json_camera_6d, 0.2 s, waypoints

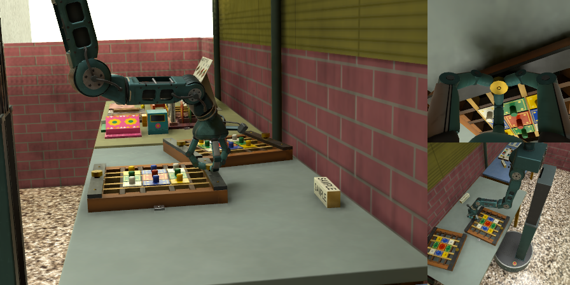R -7 77 1693, 2 98 19, -69 15 -71, 23, tips 0 -20 135, 17 10 135, -17 10 135. Base. Camera 438, -3 -98 -19
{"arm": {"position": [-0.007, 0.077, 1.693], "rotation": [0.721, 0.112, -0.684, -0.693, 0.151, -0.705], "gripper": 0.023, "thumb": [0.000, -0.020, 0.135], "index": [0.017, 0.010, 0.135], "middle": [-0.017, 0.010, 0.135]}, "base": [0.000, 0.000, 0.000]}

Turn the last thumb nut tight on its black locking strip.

{"arm": {"position": [-0.007, 0.078, 1.691], "rotation": [0.603, 0.135, -0.786, -0.797, 0.132, -0.589], "gripper": 0.007, "thumb": [0.000, -0.009, 0.127], "index": [0.002, 0.000, 0.125], "middle": [-0.002, -0.001, 0.123]}, "base": [0.000, 0.000, 0.000]}
